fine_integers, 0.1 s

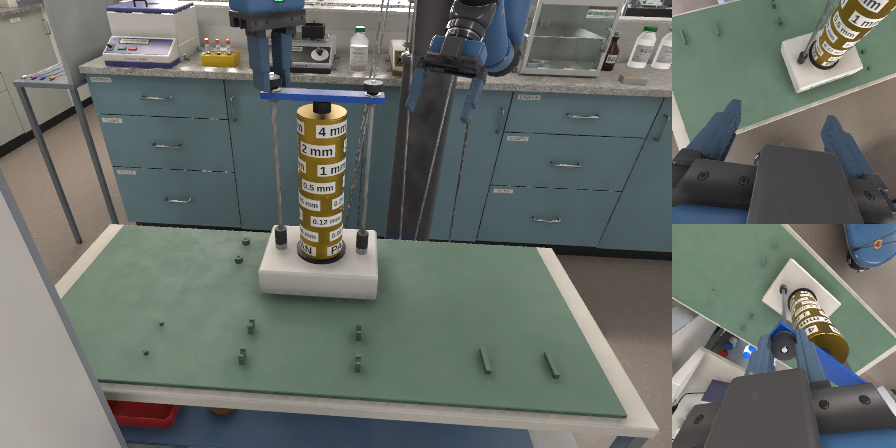R 684 14 371, 0 0 -100, -97 26 0, 27. L 440 200 292, 57 -3 -82, -5 -100 0, 94. Base. Camera 1199 414 547, -73 -40 -56, -50 87 2
68384,1448,37080,19129,-24894,57,2744,43979,19966,29244,29796,-702,9409,9400,0,0,0

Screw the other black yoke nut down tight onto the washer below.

68413,1446,36948,12076,-29098,70,30,44013,20012,29221,29793,-699,9402,9400,-10,1,3
